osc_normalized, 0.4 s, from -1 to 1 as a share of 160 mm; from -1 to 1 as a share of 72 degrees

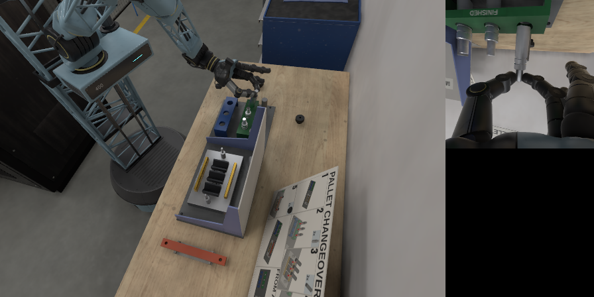R 653 311 142, 91 14 -40, -17 98 -4, 8, tips 0 -18 174, 30 98 175, 0 13 176, -30 103 174. Camera 1067 -304 849, -41 38 -83, 79 61 -11

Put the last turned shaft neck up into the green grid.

[-0.019, -0.004, -0.025, 0.010, -0.059, 0.001, 1.00, 0.000, 0.000, 0.000, 0.000, 0.000, 0.000, 0.000, 0.000, 0.000, 0.000, 0.000, 0.000]
